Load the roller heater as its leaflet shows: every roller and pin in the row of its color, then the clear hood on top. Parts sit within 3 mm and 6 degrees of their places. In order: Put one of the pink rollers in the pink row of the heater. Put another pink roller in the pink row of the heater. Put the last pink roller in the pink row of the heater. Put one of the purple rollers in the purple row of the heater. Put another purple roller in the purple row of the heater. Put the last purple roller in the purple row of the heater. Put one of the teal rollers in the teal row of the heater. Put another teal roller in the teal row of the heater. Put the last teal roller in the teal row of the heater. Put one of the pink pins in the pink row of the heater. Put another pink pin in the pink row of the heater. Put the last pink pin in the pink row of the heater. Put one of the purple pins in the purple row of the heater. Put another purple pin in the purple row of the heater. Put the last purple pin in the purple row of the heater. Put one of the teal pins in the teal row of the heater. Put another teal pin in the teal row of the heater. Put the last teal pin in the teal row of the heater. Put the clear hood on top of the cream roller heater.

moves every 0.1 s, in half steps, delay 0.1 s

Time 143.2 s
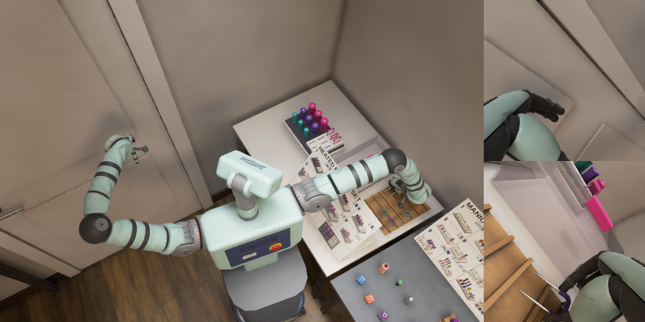C560 R641894430518598511455498589019t513518605i513561605m505538554e609789411 L372800438500600500532500405081t513510603i518411604m503410605e373751342

R489502493510500479500
R486500492507500489500
R483496492
R485488491
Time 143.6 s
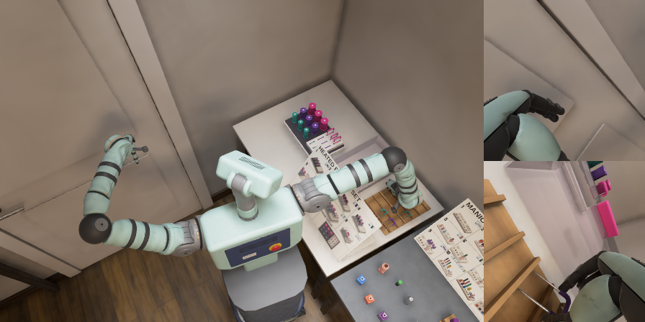C560 R639895429529594517454498589019t513518605i513561605m505538554e609788411 L372800438500600500532500405081t513510603i518411604m503410605e373751342

R486482492
R485480491
R482480490
R482482490
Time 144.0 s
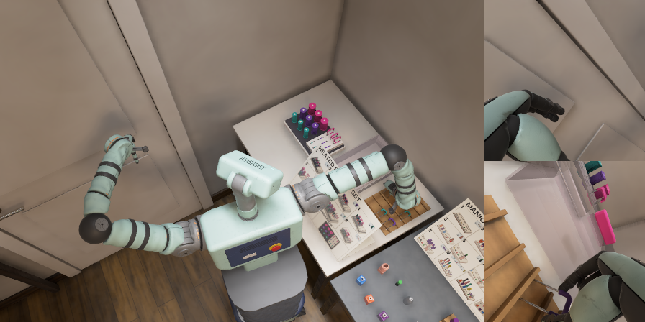C560 R636891427530594517454498589019t512518605i513561605m505538554e607784411 L372800438500600500532500405081t513510603i518411604m503410605e373751342

R482484490
R486482492t501507499i500493499
R492478495
R499464498
